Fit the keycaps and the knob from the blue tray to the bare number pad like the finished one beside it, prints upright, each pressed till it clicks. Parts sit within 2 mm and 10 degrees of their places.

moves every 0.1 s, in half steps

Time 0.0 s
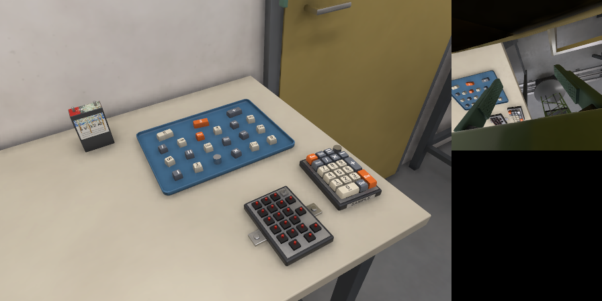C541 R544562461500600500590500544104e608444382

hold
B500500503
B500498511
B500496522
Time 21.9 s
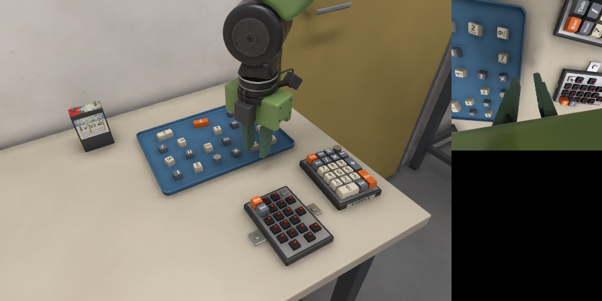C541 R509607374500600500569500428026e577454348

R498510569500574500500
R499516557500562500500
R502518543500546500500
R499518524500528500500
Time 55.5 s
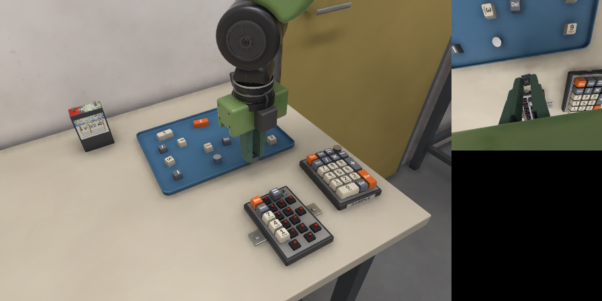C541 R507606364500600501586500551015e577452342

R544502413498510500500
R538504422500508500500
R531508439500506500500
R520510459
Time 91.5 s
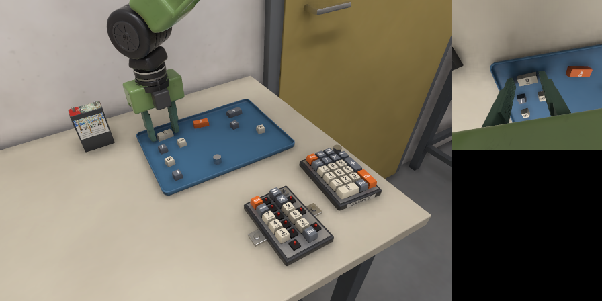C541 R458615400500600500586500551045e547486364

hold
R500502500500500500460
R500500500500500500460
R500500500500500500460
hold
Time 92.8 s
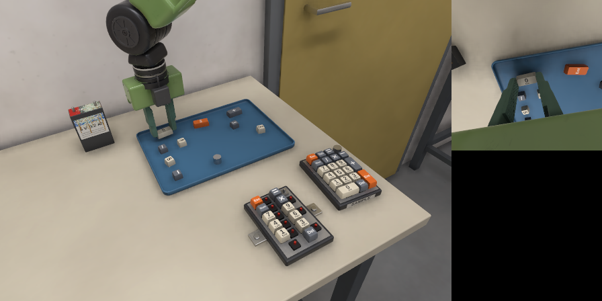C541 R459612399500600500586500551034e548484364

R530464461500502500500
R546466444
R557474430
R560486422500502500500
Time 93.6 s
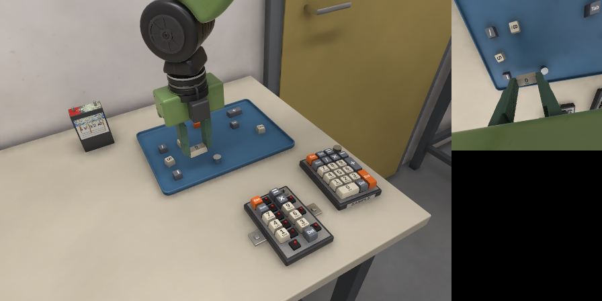C541 R481605371500600500587500549034e563464347

R563498421500502500500
R563498421
R562502423498502498500
R564500423498504500500
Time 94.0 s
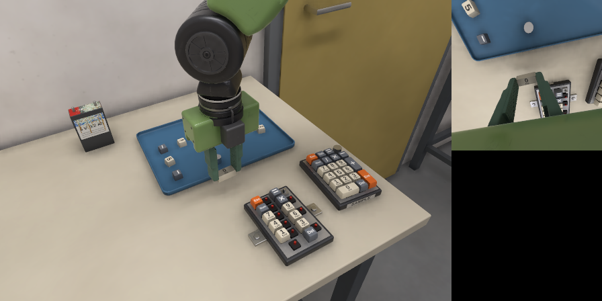C541 R495605354500600500588500548034e571456337

R562500423
R563498421500502500500
R562500423500502498500
R565502421
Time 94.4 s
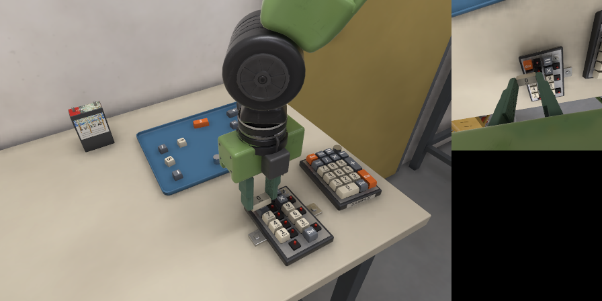C541 R507605339499600500589501546034e579449327

R557506430498502500500
R544508445
R529508465
R516508481
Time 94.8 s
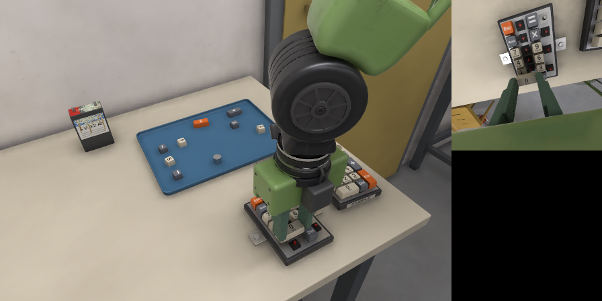C541 R518606325499600500589501545034e583446320

R508504491
hold
hold
hold
hold
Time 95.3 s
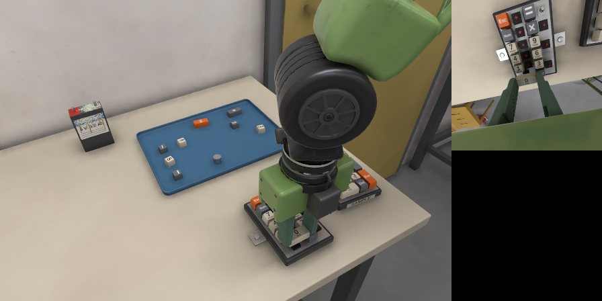C541 R519607324500600500589501545034e583446320

hold
R500508500
R500516500500502498500
R498518500
R498514500500500500500
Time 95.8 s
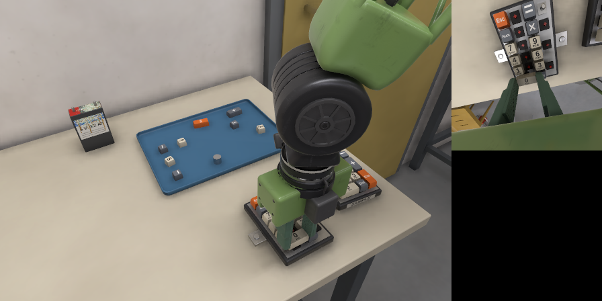C541 R519609324500600500590500544034e580448320

hold
hold
hold
R502500500
R502500500500500500510
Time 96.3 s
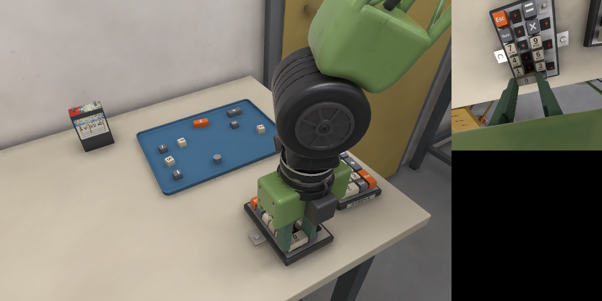C541 R519610324500600500589500545034e580448320

R500500500500500500507
hold
hold
R500500500
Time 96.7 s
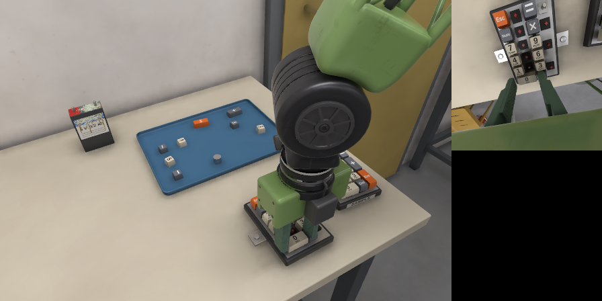C541 R519609324500600500589500545041e580448320

R500496500
R500492500500500500460
hold
hold
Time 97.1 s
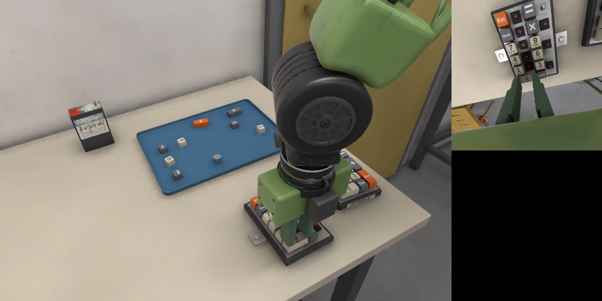C541 R519608324500600500589500545021e581447320

hold
hold
hold
R500502500
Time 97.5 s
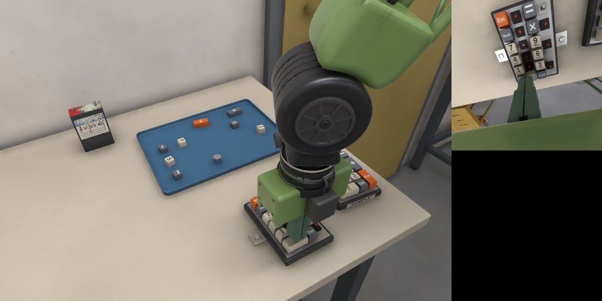C541 R519608324500600500589500545000e581447320

R500510500
R500518500
R500520500
R500518500
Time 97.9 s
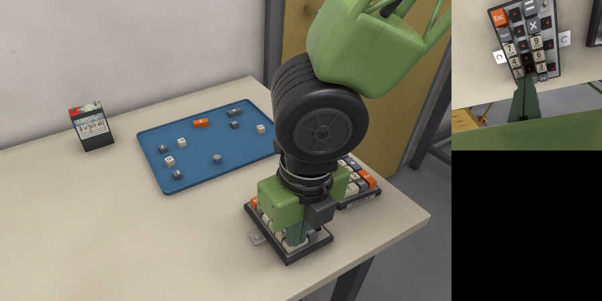C541 R519611324500600500589500545000e579449320

R500520500
R502524500
R502526500500500500500
hold
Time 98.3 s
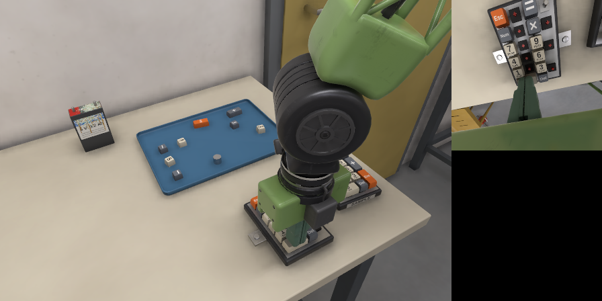C541 R519611324499600500589501545000e578449320

hold
R502508500
R501490504500500498520
R497478516
R491474533
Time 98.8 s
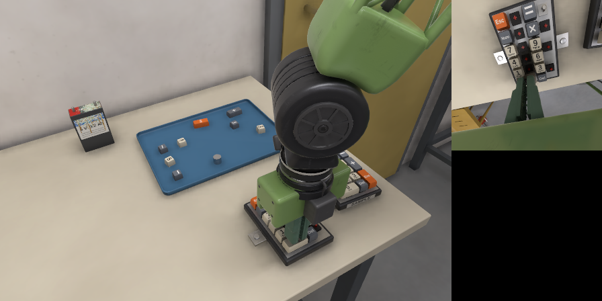C541 R519609325500600500589500545010e580448321

R484484558500498500500
R480496580
R478500591500498500500
R475500595
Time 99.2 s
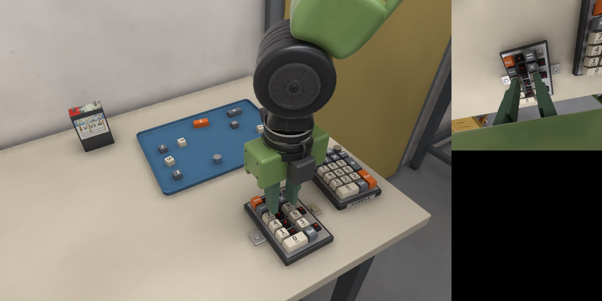C541 R515607341500600500589500546026e580449330

R476500597500498500500
R474500597
R476500597502498500500
R476502597
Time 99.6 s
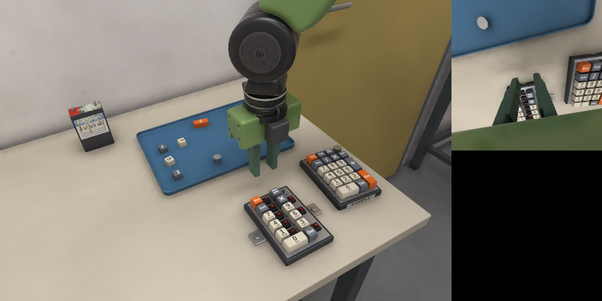C541 R510607362500600500588500547026e577452342

R477500595502498500500
R475500595500498500500
R475500595500498500500
R474502597502498502500
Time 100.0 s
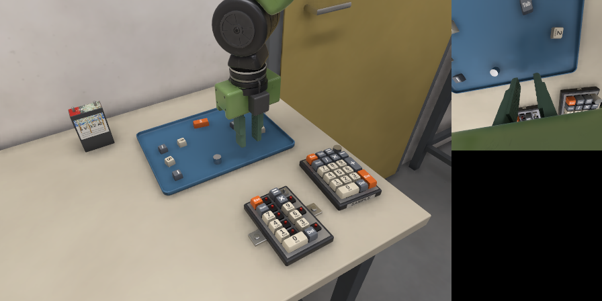C541 R505607383500600499588500548026e575457354

R477506595502498502500
R477510593500498500500
R480514578
R485518556502498500500
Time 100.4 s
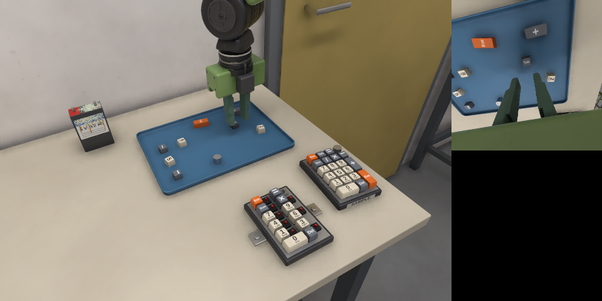C541 R500609402500600499587500550026e572463365

R491518533
R495516515
R497506505
R500500502
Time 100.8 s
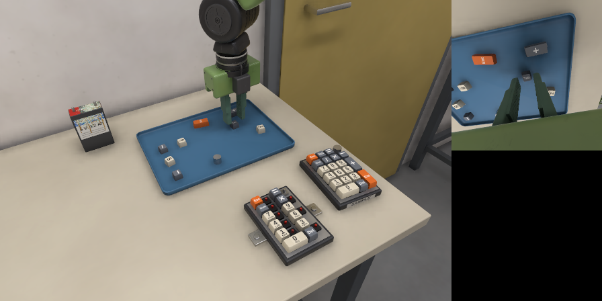C541 R499612407500600500586500550026e570466369

hold
hold
hold
R500512500
R500522500
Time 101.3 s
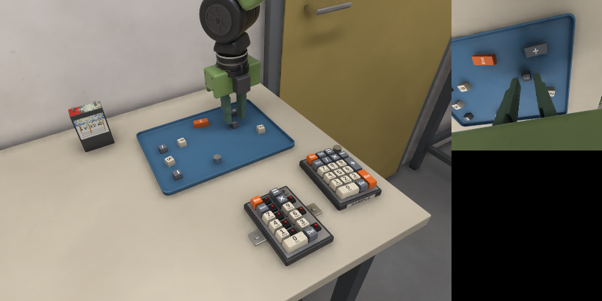C541 R499613407500600500587500550026e570466369

R500520502
hold
R500502500500498500500
R500500500500498500474
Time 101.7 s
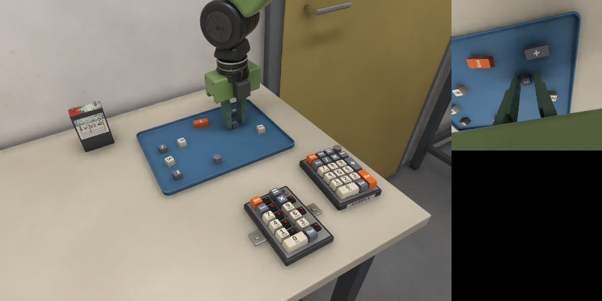C541 R499615407500600500586500551026e568467370

hold
hold
hold
hold
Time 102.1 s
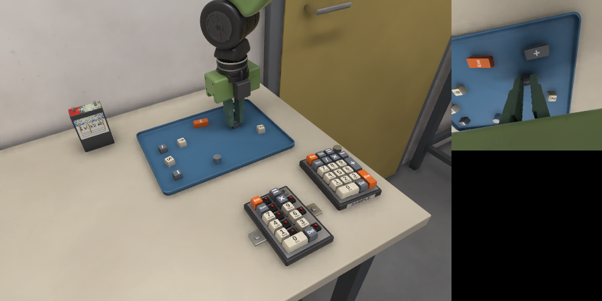C541 R499615407500600500586500551014e568467370

hold
hold
R500492500
R501482496
